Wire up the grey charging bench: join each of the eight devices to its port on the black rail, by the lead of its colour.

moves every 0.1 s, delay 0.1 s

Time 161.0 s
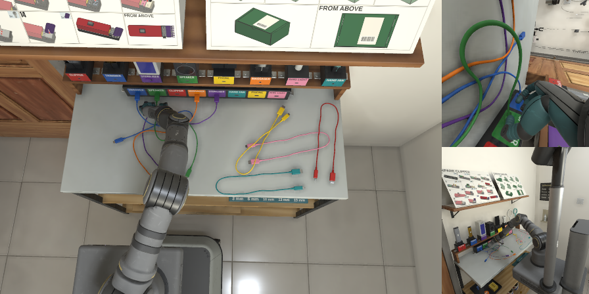C573 R443773370504565575400505501017t514519590i514561592m506536562e471685280

R493477439e511453465
R492481436499500500500
R492486440502499503500
R492489447504499504500
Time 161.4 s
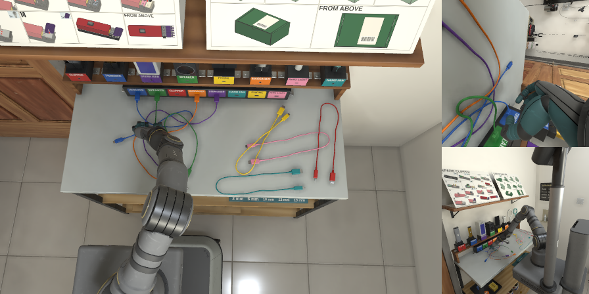C573 R440766347505566575400506501017t514519590i514561592m506536562e475669267

R494492460
R496494471
R497497484500500501500
hold
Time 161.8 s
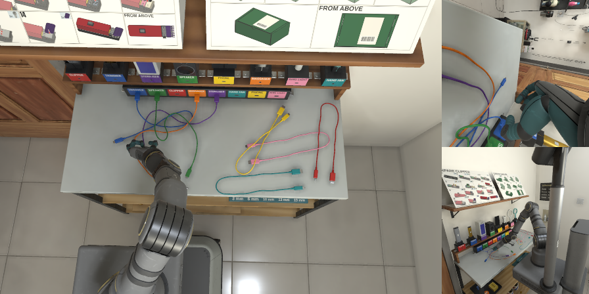C573 R438763335503564577400504501017t514519590i514561592m506536562e475663261

hold
hold
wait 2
R501499501
hold
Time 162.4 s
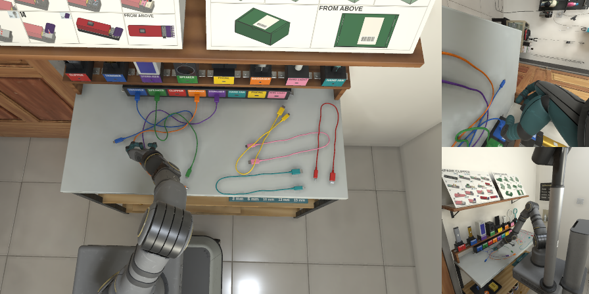C573 R438763335503564577400503501017t514519590i514561592m506536562e475663261

hold
hold
B504502500
B516506501
B530512501
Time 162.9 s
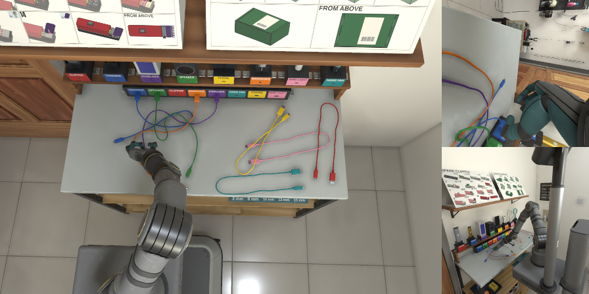C573 R438763335503564577400503501017t514519590i514561592m506536562e474663264

B540516501
B541516502
B532513502
B517507501
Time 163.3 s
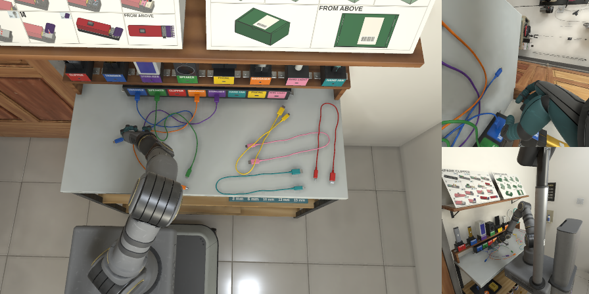C573 R431763353503564576400504500017t514519590i514561592m506536562e468663280

hold
hold
hold
hold
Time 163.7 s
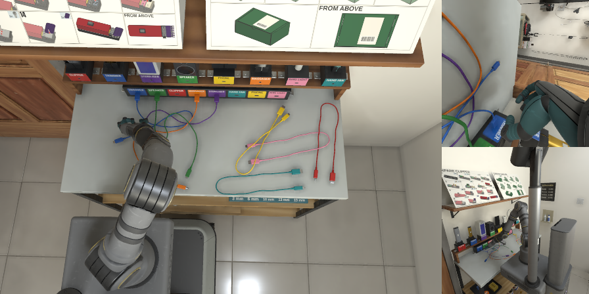C573 R430763355502564577400503500017t514519590i514561592m506536562e467663281

hold
hold
R492501494499501501500t500501500i500499500
R485502488497502503500t500502500i500497499
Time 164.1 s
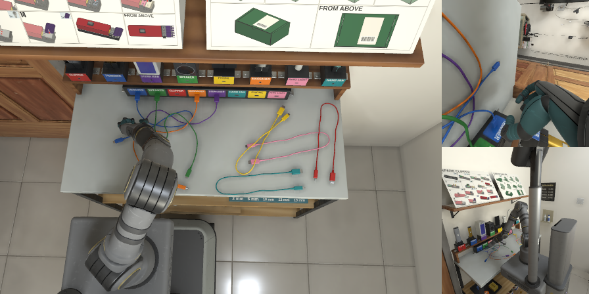C573 R430763355502564577400503500017t514519590i514561592m506536562e467663281

R485502489491505509500t501509498i502491497m500500499
R492502494486509514500t500502499i500497499m499500500
R497503498483511517500t500509497i501492497m500500499
R499503500482511518500t500497501i499504502m500500501
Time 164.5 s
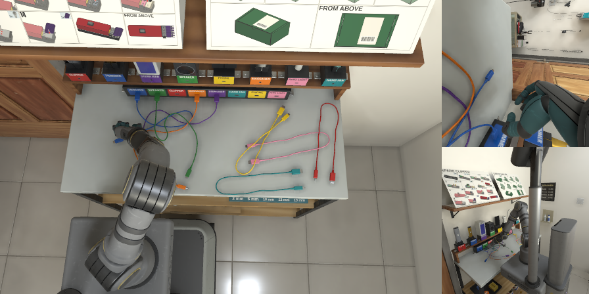C573 R425764351500574568401491509009t514524589i515555590m505536561e468663281

R500503501481511517500
R500504500481511517500
R500504500481512517500
R500504500481512517500
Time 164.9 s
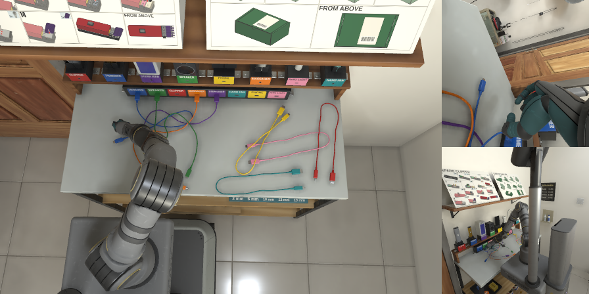C573 R424766350490587548407474528013t514522590i514558592m505536562e470666282

R500503501480512516500
R500503501480512516500
R500503500479512516500
R501504500479512516500
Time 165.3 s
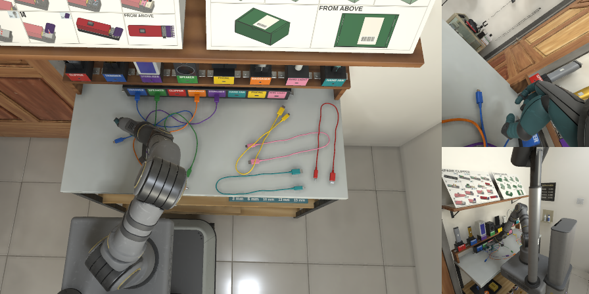C573 R424768350477593527420466549014t514521590i514558592m505536562e471668284

R501504501479511515500
R501504501479512515500
R501504501479512514500
R500504500479512514500
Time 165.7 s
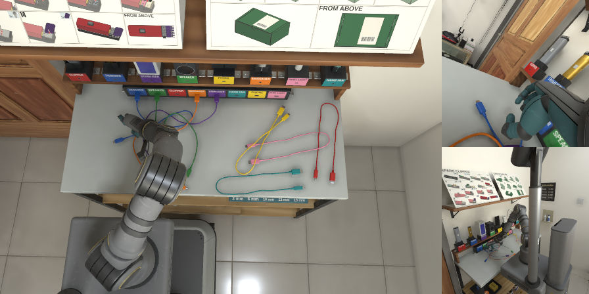C573 R424769349461592506436468570014t514521590i514558592m505536562e470671288

R500505500479512513500
R501505500478512513500
R500505500478512513500
R501505500478511513500
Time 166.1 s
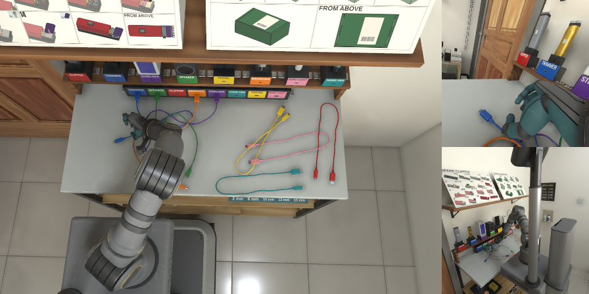C573 R423771348445583488453481586014t514521590i514558592m505536562e469674291

R500504500480510511500
R500505500483509509500e502508505
R499510500489506505500
R500514499495503503500
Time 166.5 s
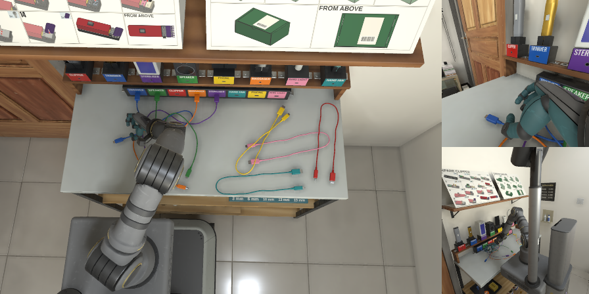C573 R423772348432570477466498594014t514521590i514558592m505536562e469677293

R499511499
R500505500
R500501500
hold
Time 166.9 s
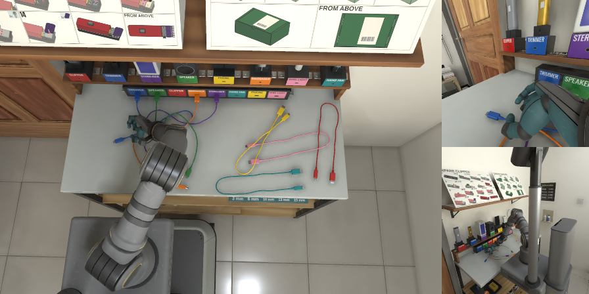C573 R423776348431568476467500594014t514521590i514558592m505536562e470680294

hold
R493503498
R485507496500499499500
R479511493
R478513493500498499500
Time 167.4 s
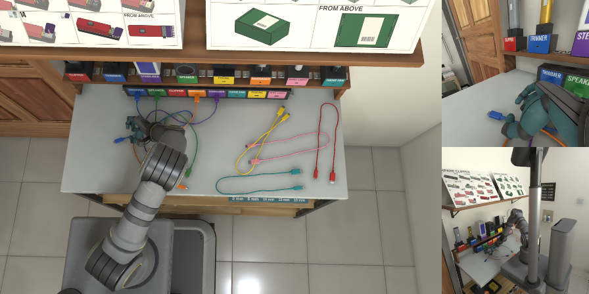C573 R419778347431568476467500594014t514521590i514558592m505536562e469681296

R481516494
R485517495
R491515497
R496512499
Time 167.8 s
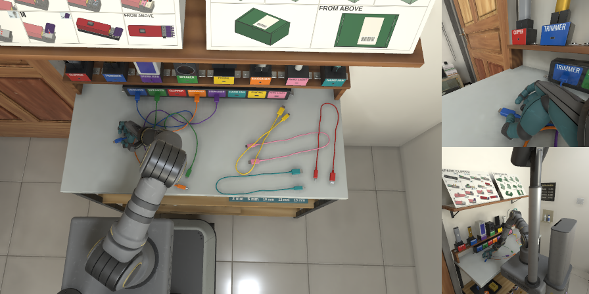C573 R412784344432569475465500594014t514521590i514558592m505536562e469685298

R498507500
R500503500
hold
hold
